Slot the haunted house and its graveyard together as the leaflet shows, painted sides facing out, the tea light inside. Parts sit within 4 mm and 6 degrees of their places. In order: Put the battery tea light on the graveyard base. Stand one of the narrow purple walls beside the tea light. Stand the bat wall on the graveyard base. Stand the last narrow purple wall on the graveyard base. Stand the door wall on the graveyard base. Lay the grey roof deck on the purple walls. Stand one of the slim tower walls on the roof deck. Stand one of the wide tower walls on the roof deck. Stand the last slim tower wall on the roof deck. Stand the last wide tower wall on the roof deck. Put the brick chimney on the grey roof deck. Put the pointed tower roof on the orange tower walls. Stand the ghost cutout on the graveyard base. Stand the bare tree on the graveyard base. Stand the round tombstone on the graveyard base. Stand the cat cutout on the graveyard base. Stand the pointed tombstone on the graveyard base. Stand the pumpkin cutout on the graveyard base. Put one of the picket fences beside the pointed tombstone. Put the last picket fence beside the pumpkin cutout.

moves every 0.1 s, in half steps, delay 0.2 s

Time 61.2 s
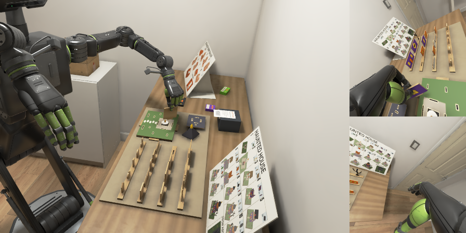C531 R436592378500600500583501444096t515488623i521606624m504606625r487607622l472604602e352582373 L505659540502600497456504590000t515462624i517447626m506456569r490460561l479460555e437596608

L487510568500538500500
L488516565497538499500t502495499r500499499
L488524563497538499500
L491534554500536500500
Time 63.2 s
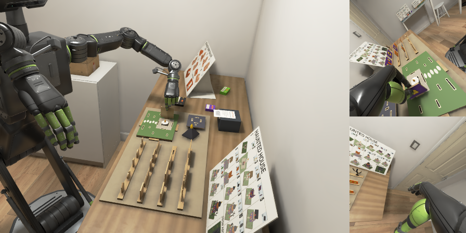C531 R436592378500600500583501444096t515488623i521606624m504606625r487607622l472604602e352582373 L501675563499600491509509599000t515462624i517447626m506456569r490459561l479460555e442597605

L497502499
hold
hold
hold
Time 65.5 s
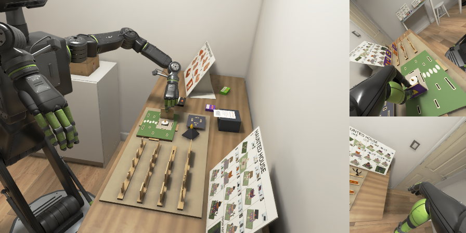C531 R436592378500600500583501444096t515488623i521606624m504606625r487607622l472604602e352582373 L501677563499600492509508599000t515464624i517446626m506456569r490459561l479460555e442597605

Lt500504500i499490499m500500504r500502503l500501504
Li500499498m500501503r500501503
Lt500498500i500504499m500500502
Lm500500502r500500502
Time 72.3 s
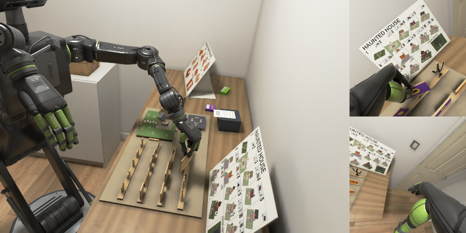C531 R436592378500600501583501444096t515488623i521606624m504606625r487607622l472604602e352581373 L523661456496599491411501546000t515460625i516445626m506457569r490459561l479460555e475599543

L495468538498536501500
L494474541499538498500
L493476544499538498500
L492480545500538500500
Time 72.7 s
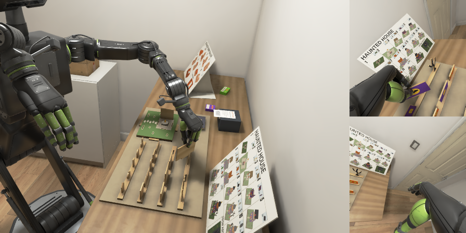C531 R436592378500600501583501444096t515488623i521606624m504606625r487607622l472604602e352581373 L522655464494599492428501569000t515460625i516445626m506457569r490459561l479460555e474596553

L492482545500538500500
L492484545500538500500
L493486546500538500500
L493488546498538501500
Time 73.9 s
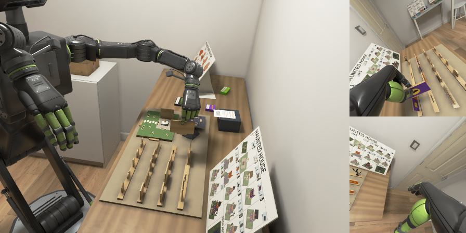C531 R436592378500600500583501444096t515488623i521606624m504606625r487607622l472604602e352582373 L518649493489599498504503600000t515461625i516446626m506457569r490459561l479460555e470600568

L492496545500538500500
L493498546500538500500
L490498546501538502500
L490498546501538502500
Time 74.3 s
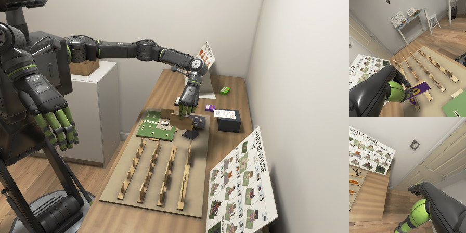C531 R436592378500600500583501444096t515488623i521606624m504606625r487607622l472604602e352582373 L516648504489599500532503595000t515461625i516446626m506457569r490459561l479460555e471600566

L490498546500538500500
L490500546500538500500
L490500546500536500500
L490500546500536500500
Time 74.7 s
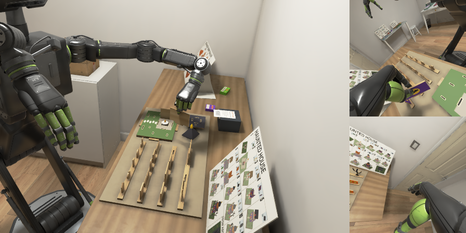C531 R436592378500600500583501444096t515488623i521606624m504606625r487607622l472604602e352582373 L515649514490599503558503582000t515461625i516446626m506457569r490459561l479460555e471601564

L491500547503538501500
L490498546503538501500
L490500546500538500500
L488500547500538500500
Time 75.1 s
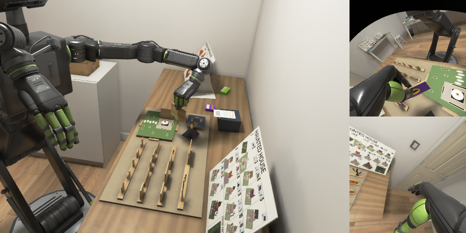C531 R436592378500600500583501444096t515488623i521606624m504606625r487607622l472604602e352582373 L514649524491599506578503563000t515461625i516446626m506457569r490459561l479460555e472600562

L488502547500538500500e504484495
L490502546500536500500e503470498
Re503502501 L490502546502536499500e501464497
Re503506501 L490506546503538501500e502472499
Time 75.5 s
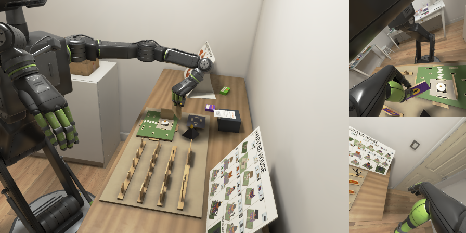C531 R436591378500600500583500444096t515488623i521606624m504606625r487607622l472604602e352581373 L512650534493599508592504538000t515461625i516446626m506457569r490459561l479460555e472597563

L490504546500538500500e501482502
L491508543500538500500e499490505
L491514540501536502500e494494506
L492520533501532502500e498502504
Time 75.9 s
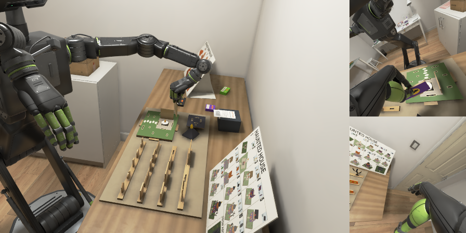C531 R436592378499600500583501444096t515488623i521606624m504606625r487607622l472604602e353582373 L511652544495599510599504511000t515461625i516446626m506457569r490459561l479460555e471592565

L493534523500524500500e500508500
L494552510502514499500
L496560500
L497558499
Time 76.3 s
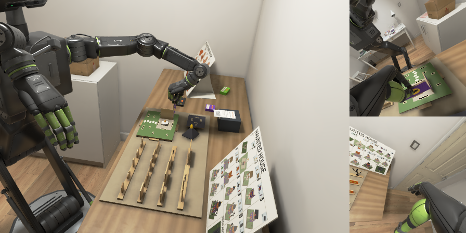C531 R436592378499600500583501444096t515488623i521606624m504606625r487607622l472604602e353582373 L510660550497599511600504493000t515461625i516446626m506457569r490459561l479460555e471594566

L497548499
L497536499
L497522499
hold
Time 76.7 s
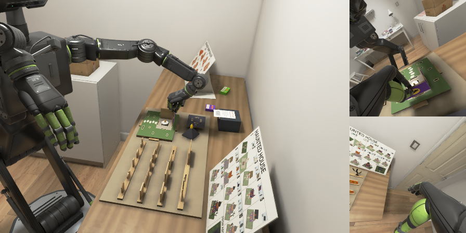C531 R436592378499600500583501444096t515488623i521606624m504606625r487607622l472604602e353582373 L510672549496599512600504492000t515461625i516446626m506457569r490459561l479460555e472600563

L496498500
hold
hold
hold
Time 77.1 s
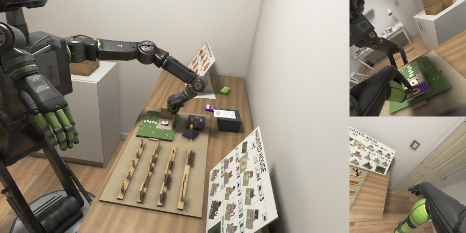C531 R436592378500600500583501444096t515488623i521606624m504606625r487607622l472604602e353582373 L510673549497599512600504492000t515461625i516446626m506457569r490459561l479460555e472600562

hold
L496498498
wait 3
L491500501
L489502502499500503500
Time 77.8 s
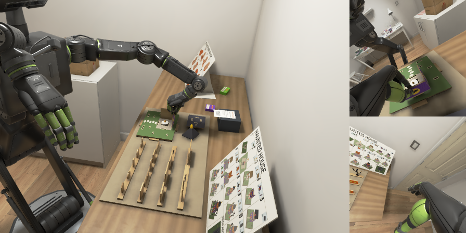C531 R436592378500600500583501444096t515488623i521606624m504606625r487607622l472604602e353582373 L510673549497599512600504492000t515461625i516446626m506457569r490459561l479460555e472601562

L491502501
L495502499
hold
L497502499
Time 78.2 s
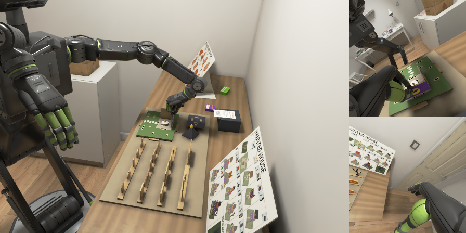C531 R436592378500600500583501444096t515488623i521606624m504606625r487607622l472604602e353582373 L509674549496599511600505492000t515461625i516446626m506457569r490459561l479460555e472601563

L497504499
L497504499
hold
hold
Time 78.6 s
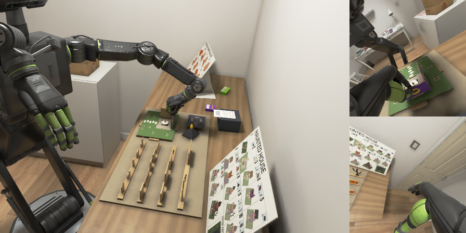C531 R436592378500600500583501444096t515488623i521606624m504606625r487607622l472604602e353582373 L509675549495599511600505492000t515461625i516446626m506457569r490459561l479460555e472602562

L497498502
hold
hold
hold
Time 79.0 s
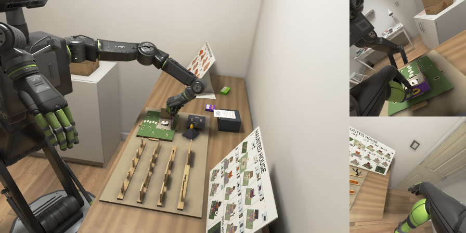C531 R436592378500600500583501444096t515488623i521606624m504606625r487607622l472604602e353582373 L509676549496599511600505492000t515461625i516446626m506457569r490459561l479460555e472602562

L497500499
L497502499
L497502499
L497502499
hold
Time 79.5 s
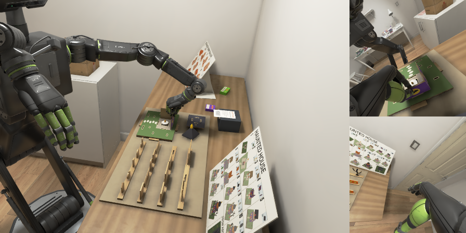C531 R436592378500600500583501444096t515488623i521606624m504606625r487607622l472604602e353582373 L509676549495599511600505492000t515461625i516446626m506457569r490459561l479460555e472602562

hold
Lt500496499i500504499
Lt500499500i500501500
Lt500501500i500499500
Lt500503500i500497500
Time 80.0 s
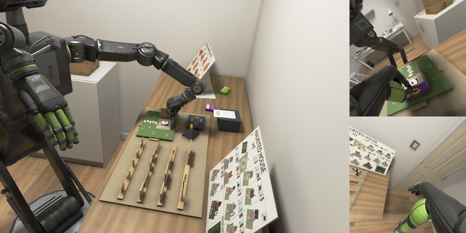C531 R436592378500600500583501444096t515488623i521606624m504606625r487607622l472604602e353582373 L509677549496599511600505492000t515461625i516446626m506457569r490459561l479460555e472603562

Lt500505500i499494500
Lt500509499i498487499m500500503r500500502l500500502
Li498486499m500500504l500501503
Lt500503499i500493498m500500504r500499503
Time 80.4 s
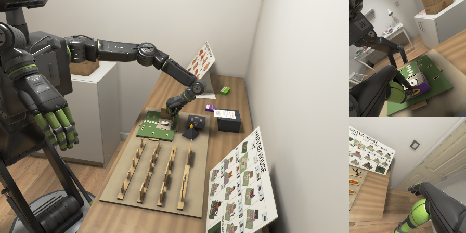C531 R436592378500600500583501444096t515488623i521606624m504606625r487607622l472604602e353582373 L509677549495599511600505492002t515467625i516443627m506457569r490459561l479460556e472603562

Li500499500r500500502l501501502
Lt500498500i500502500m500500502r500500502
Ll500500501
Lr500500502l500500501
